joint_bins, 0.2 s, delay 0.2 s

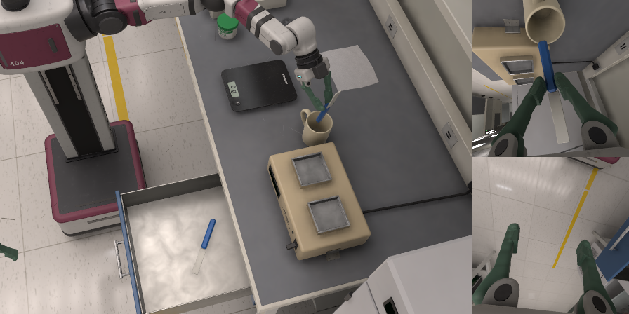R joints 53 7 63 12 -114 13, 562 -212 218, 0 0 -100, 0 100 0, 100. L joints -3 94 65 98 -48 -6, 395 732 370, 61 26 -75, -36 93 2, 16. Torso joints 732. Camera 1093 244 1530, -45 16 -88, 26 96 4

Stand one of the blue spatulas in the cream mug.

128 128 128 128 128 128 255 131 127 126 127 126 126 1 128
